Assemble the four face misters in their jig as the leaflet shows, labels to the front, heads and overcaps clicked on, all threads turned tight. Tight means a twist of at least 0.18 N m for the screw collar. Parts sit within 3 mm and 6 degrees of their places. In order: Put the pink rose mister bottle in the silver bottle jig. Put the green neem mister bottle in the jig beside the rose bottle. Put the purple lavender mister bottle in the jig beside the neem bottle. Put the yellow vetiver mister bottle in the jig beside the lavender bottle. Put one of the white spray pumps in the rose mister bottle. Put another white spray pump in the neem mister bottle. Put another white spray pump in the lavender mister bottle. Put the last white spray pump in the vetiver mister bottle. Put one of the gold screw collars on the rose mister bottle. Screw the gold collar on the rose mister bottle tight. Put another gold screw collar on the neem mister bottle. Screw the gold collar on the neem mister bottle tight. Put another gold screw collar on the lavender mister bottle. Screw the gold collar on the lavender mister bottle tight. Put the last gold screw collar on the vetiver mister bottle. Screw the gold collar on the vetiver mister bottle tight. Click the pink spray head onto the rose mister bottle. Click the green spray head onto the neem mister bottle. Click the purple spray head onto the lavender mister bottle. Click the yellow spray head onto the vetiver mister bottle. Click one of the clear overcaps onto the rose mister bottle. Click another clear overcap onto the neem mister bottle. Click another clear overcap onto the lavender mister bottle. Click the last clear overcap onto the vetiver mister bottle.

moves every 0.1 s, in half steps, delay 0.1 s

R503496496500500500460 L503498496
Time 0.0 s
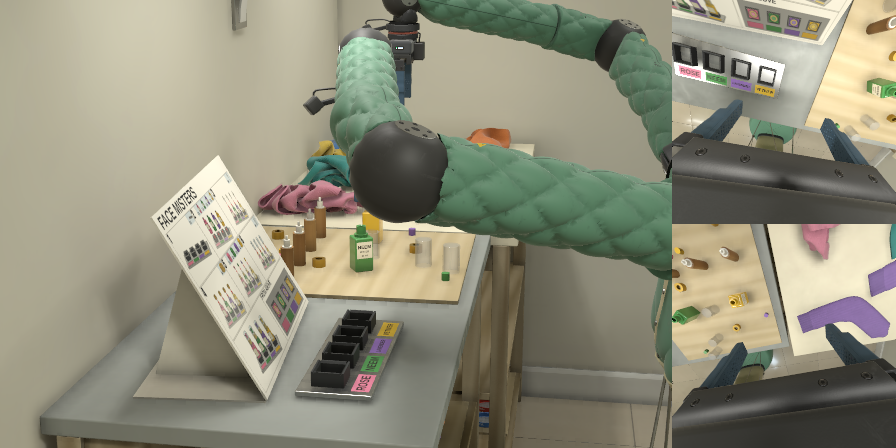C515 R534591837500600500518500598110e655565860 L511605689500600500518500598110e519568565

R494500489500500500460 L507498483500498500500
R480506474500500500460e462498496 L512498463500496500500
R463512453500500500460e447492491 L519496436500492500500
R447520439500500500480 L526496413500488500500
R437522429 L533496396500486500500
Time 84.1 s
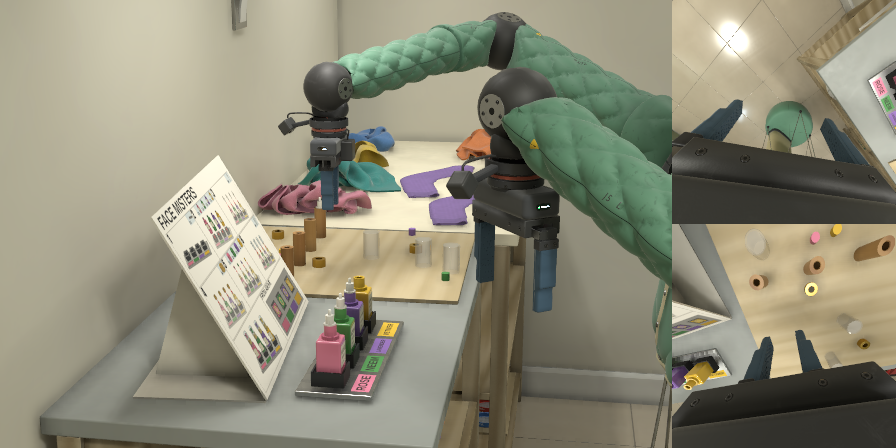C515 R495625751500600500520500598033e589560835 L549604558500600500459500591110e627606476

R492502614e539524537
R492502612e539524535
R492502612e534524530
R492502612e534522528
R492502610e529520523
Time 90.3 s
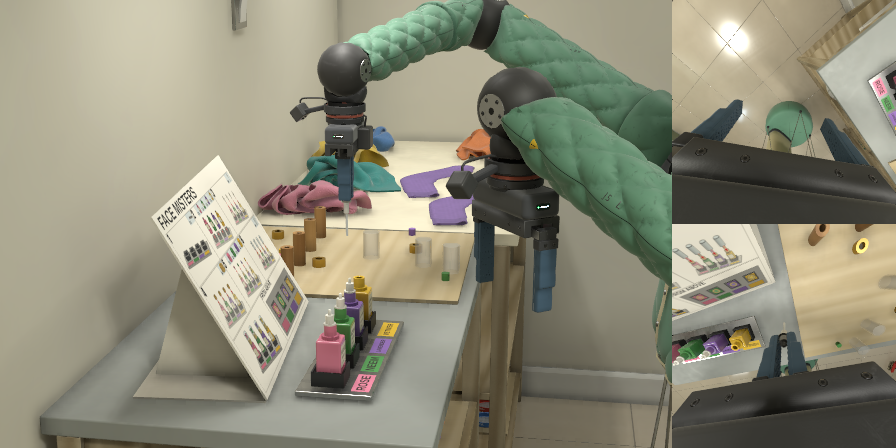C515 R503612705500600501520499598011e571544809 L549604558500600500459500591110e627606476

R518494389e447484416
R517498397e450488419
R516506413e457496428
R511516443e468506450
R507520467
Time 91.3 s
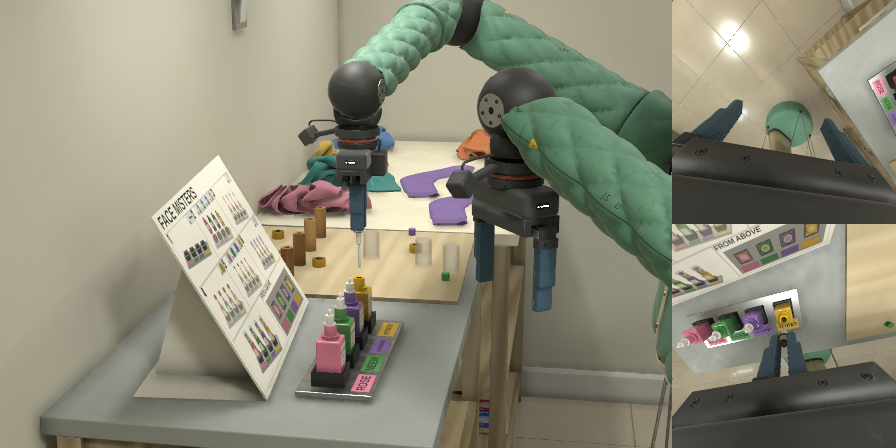C515 R507616676500600500520500598011e559541790 L549604558500600500459500591110e626606476

hold
hold
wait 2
R501504504
R501512504
R501524504
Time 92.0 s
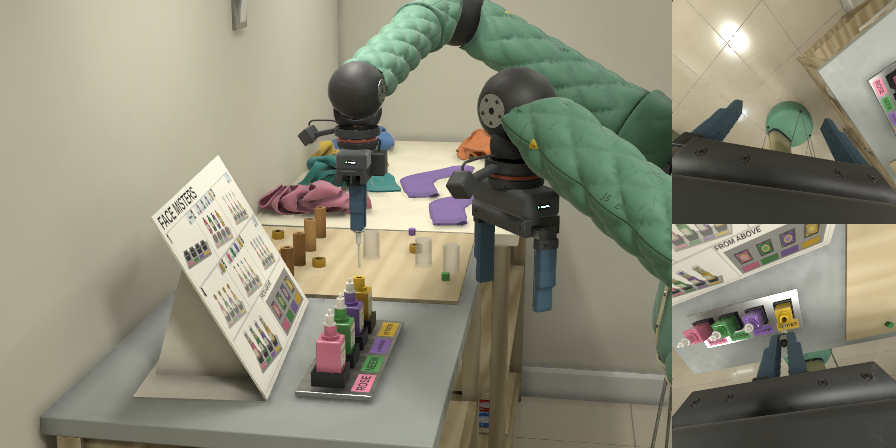C515 R507617677500600500520500598011e559542791 L549604558500600500459500591110e626606476

R502534502
R502548500
R504558501e479526491
R504556501
R504544503
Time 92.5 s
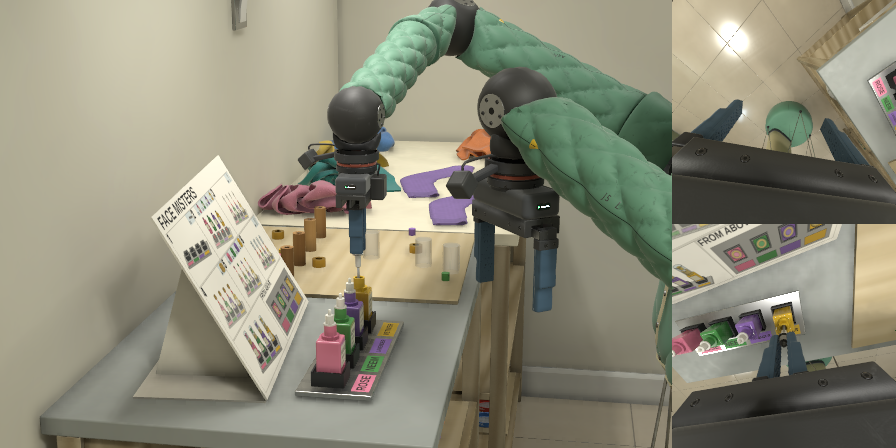C515 R507629677500600500520500598011e556547790 L549604558500600500459500591110e626606476

R502530502
R502518502
hold
hold
hold
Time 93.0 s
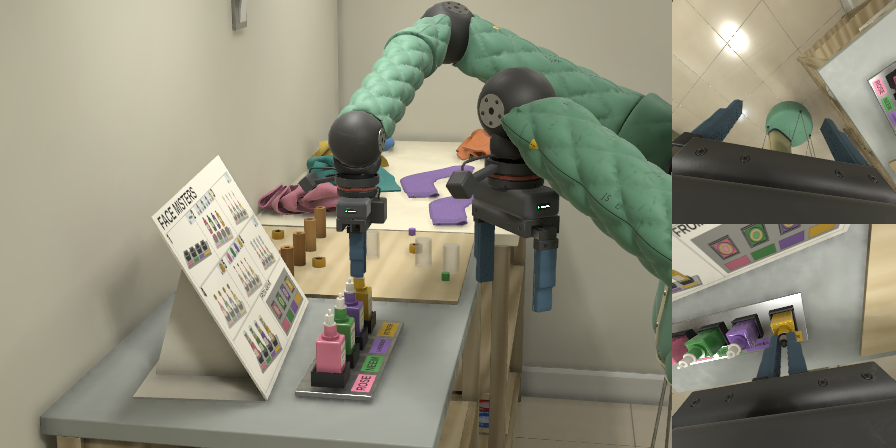C515 R507635677500600500520500598011e555550790 L549604558500600500459500591110e626606476

R502498502500500500516
hold
hold
hold
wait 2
R504478501
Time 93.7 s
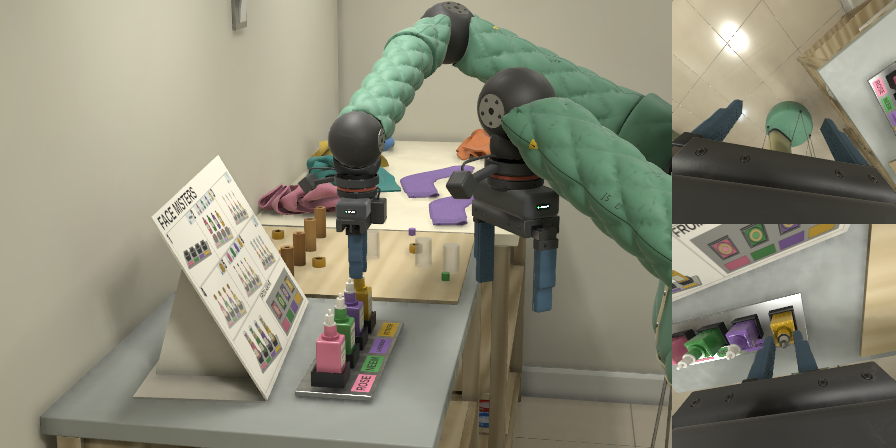C515 R507635677500600500520500598027e555550790 L549604558500600500459500591110e626606476

R504444501e507478493
R499430516500492500500e515476505
R494442539500480500500
R489470567500464500516
R485490583500448500500
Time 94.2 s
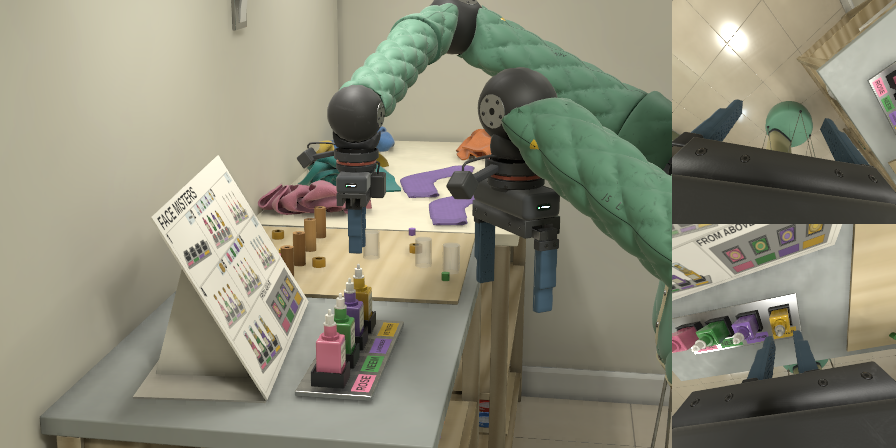C515 R506624682500600500511500599027e560547797 L550604558500600500459500591110e626606476

R483506590500436500500e518544562
R484512589500432500500e519544560
R484512587500430500500e519548558
R484510587500430500500e522546554
R484514589500428500500e524546553
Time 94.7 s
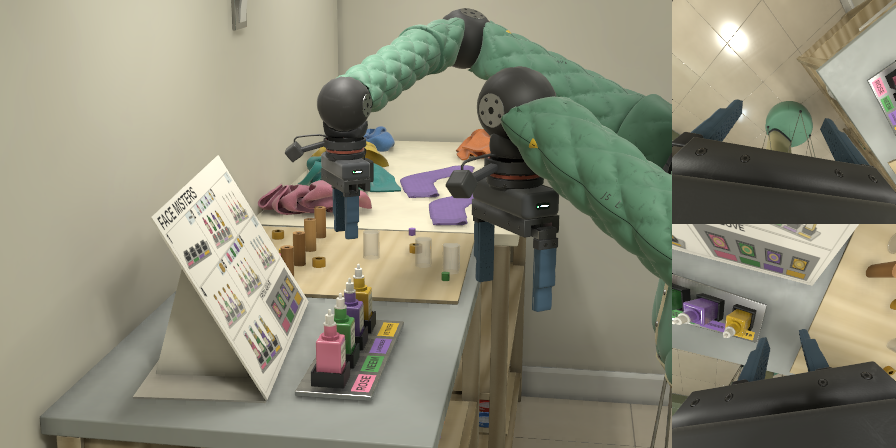C515 R501626704500600500454500589043e567558814 L549604558500600500459500591110e627606476

R484512587500430500500e525542549
R484512587500430500500e523542544
R484512589502430500500e527540545
R486512589502430500500e526538541
R486514589500430500500e528536539
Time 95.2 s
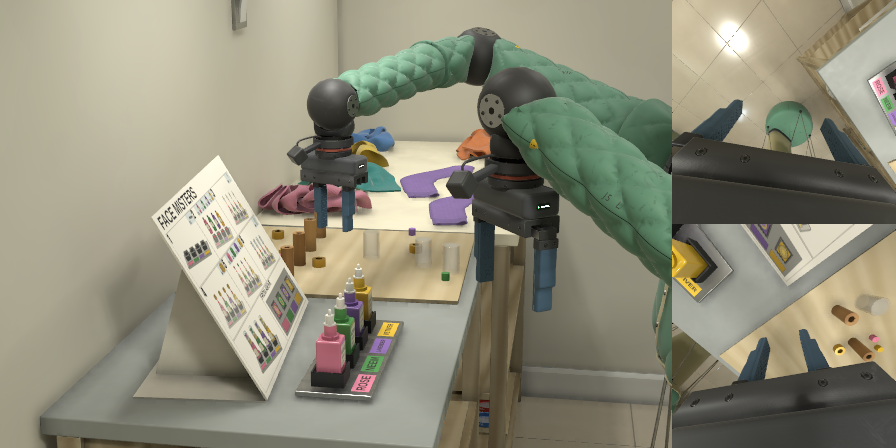C515 R497630727500600500410500544043e576568828 L549604558500600500459500591110e627606476

R483512590500428500500e528534537
R484512587500430500500e525536532
R484512589500428502500e525534530
R484516587500430502500e526530529
R485520583500434500500e522528524
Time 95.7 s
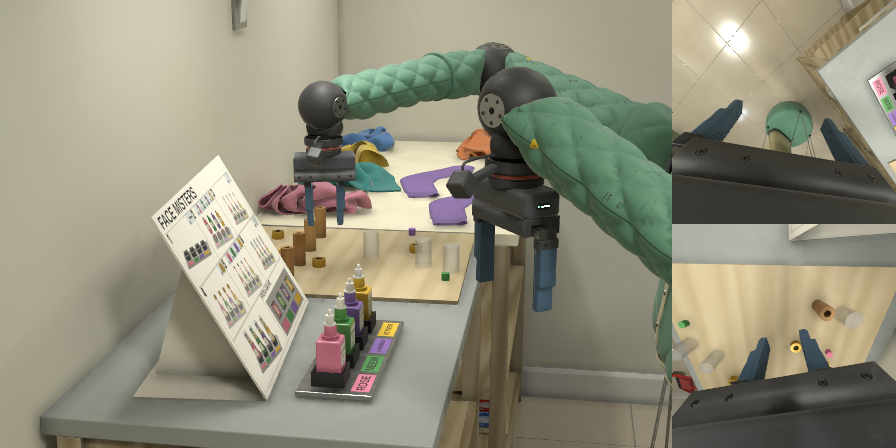C515 R492634750500600499402500481043e585576838 L549604558500600500459500591110e627606476

R488522571500442500500e516524517
R492524551502452500500e508524511
R495524534502462502500e501522506
R499520516500476502500
hold
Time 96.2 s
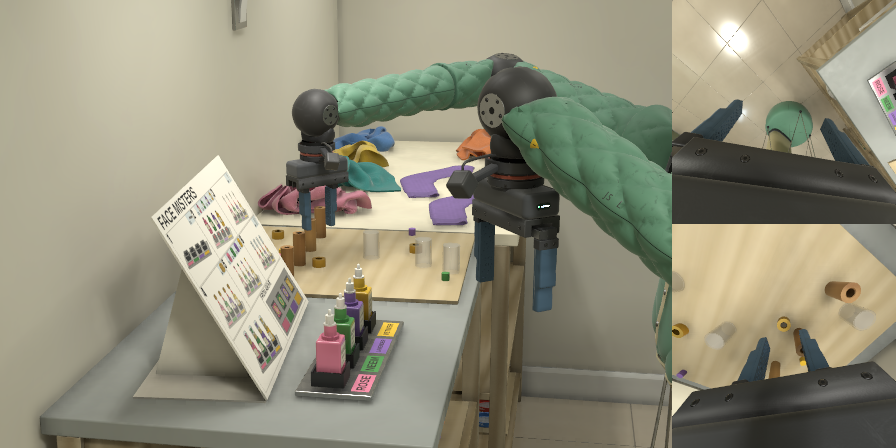C515 R489640764500600500420500441043e589582842 L549604558500600500459500591110e627606476

R504500503500498500500
hold
hold
hold
hold
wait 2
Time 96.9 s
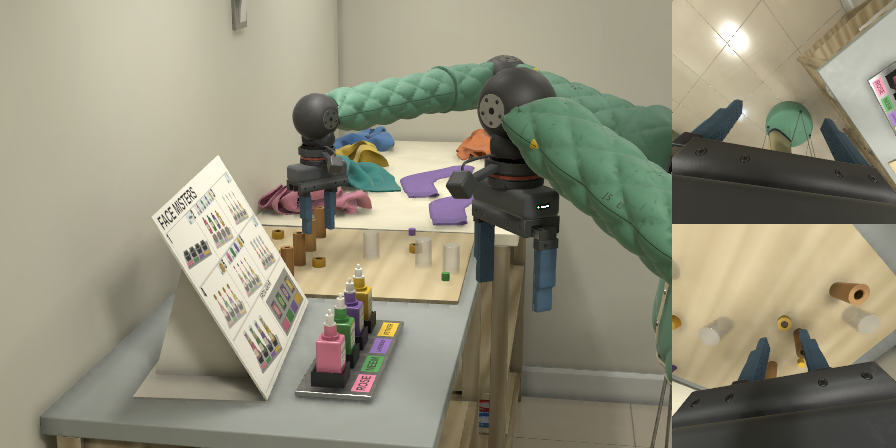C515 R489641764500600500421500439043e589582842 L549604558500600500459500591110e627606476

hold
R500514500
R500534498
R502552500
R502558500e488524496
R502554502e487520494
R502542500
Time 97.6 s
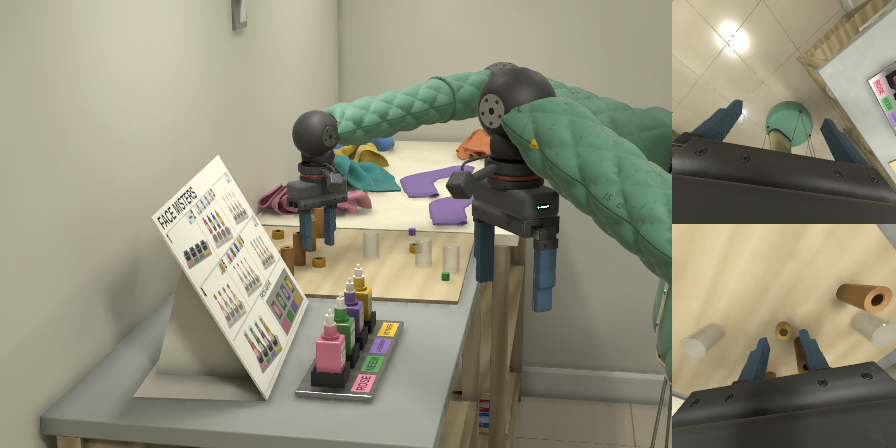C515 R489652764500600500421500439043e588587842 L549604558500600500459500591110e627606476

R502526500
R502514502
hold
hold
R502498500500500500460
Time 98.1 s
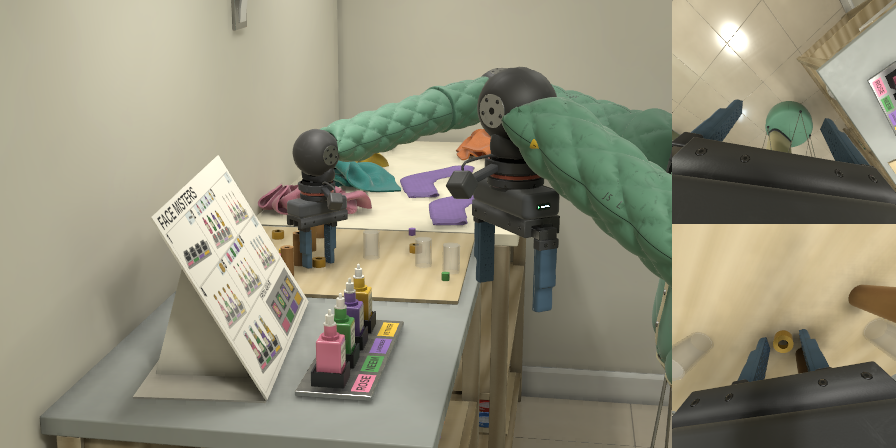C515 R489658764500600500421500439043e588588842 L549604558500600500459500591110e627606476

R502498500500500500460
R504498501500500500460
R504496503500500500464
hold
hold
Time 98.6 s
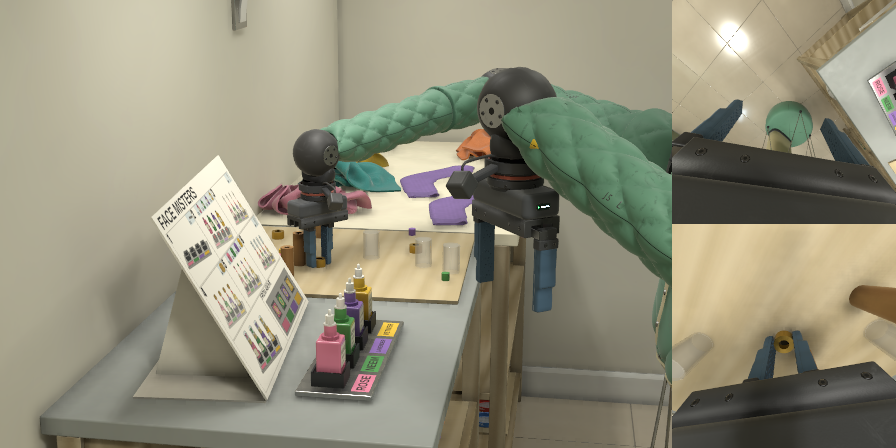C515 R489658764500600500421500439025e588588842 L549604558500600500459500591110e627606476

R502498500
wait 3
R502484502
R503468496
R503450472500492500500
R505444442500482500500e468474472
R506452414500470500500e452474460
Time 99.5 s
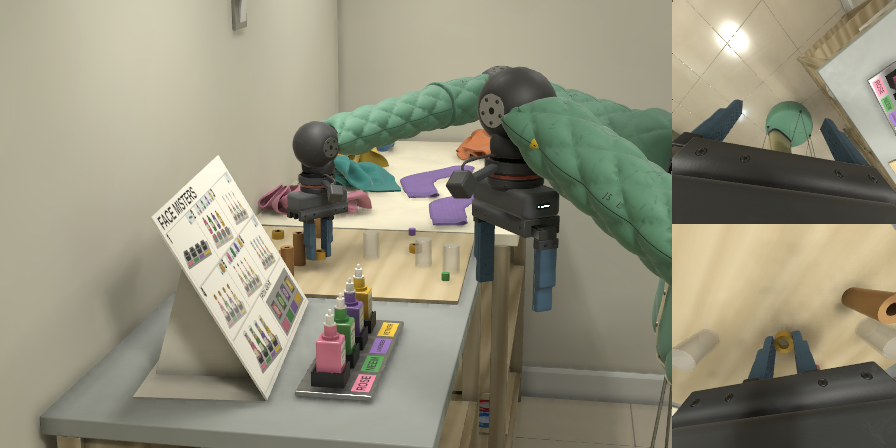C515 R489651760500600500423500436025e585585840 L549604558500600500459500591110e627606476

R508464402500464500500e447482455
R507472396500460500500e441488450
R509474394498456500500e440490446
R509474394498456500500e439490441
R509474396498458500500e441490440
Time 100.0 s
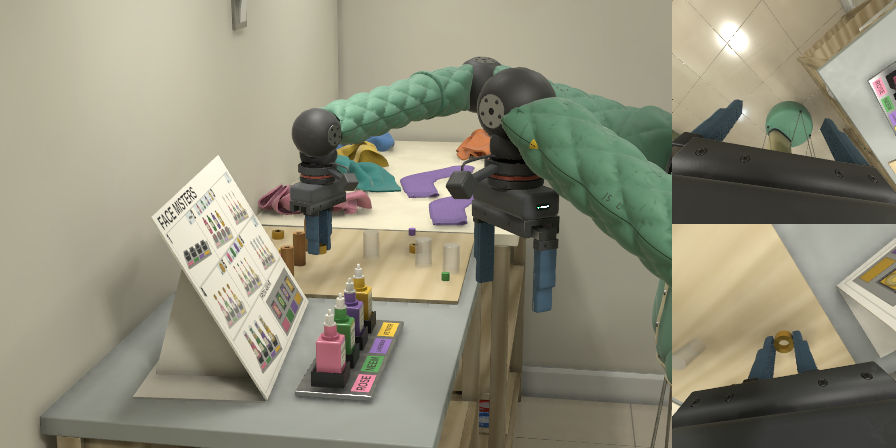C515 R490643734501600500450501414025e572580828 L549604558500600500459500591110e627606476

R507474394500456502500e438490433
R507476396500456502500e440492431
R507474396498456500500e441492428
R509474396498456500500e444490424
R509474394500456500500
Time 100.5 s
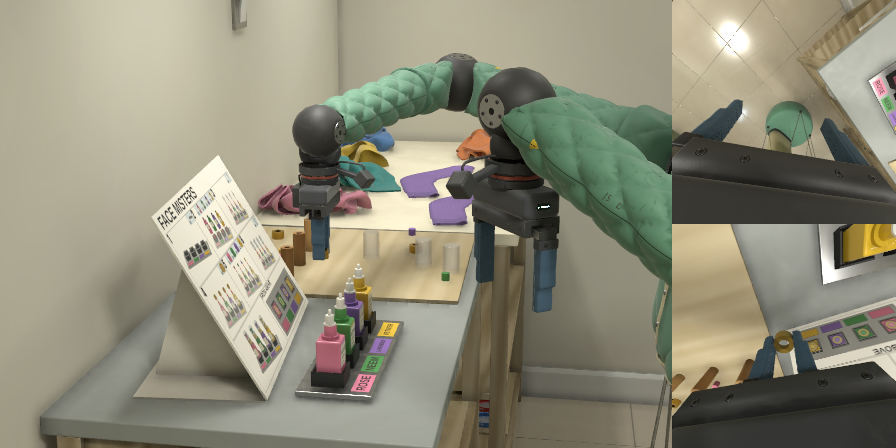C515 R491637706501600500487500401025e558576811 L549604558500600500459500591110e627606476

R509474394500456500500
R507474394500456500500e447496414
R507476394498456500500e450494411
R509474392498456502500e452494407
R509474392498456502500e455500405
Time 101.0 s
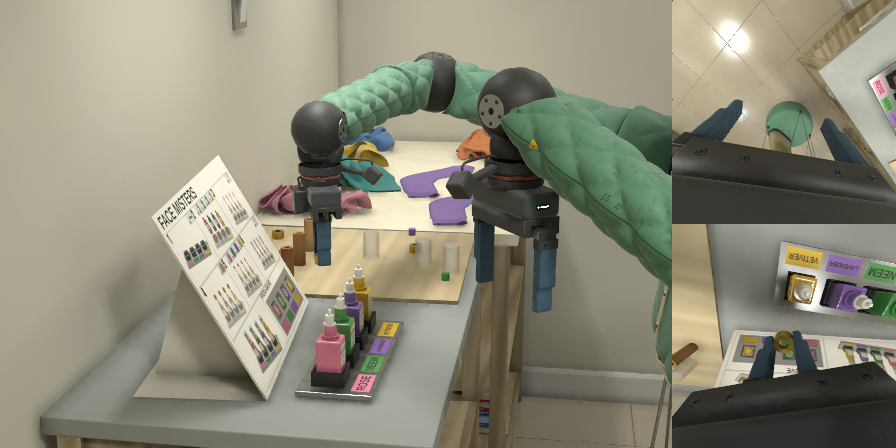C515 R493631678501600500527500404025e546573790 L549604558500600500459500591110e627606476

R509474394500456500500e457500402
R507474396500456500500e462498401
R507476396500458500500e465500401
R509474394498456502500e468502398
R509474392498456502500e471506394
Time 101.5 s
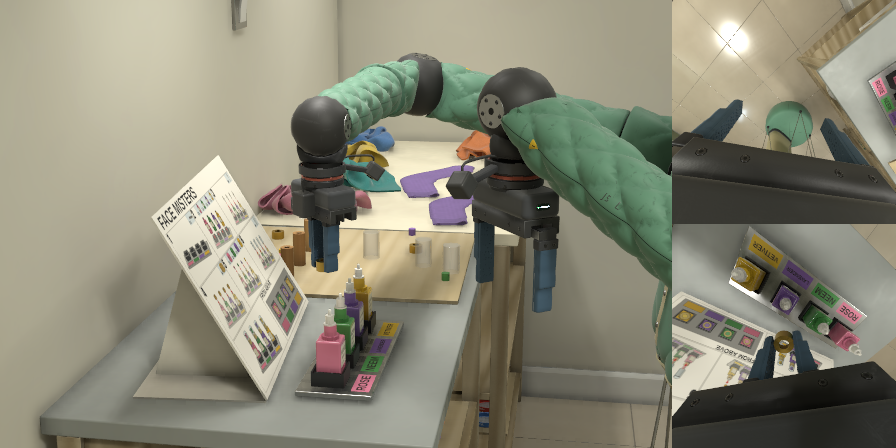C515 R494625650501600501562500421025e536572766 L549604558500600500459500591110e626605476

R509478398500458502500e476506397
R507486406500462500500e480508399
R507492418498466500500e484508410
R505506444498474500500
R505514468500482502500
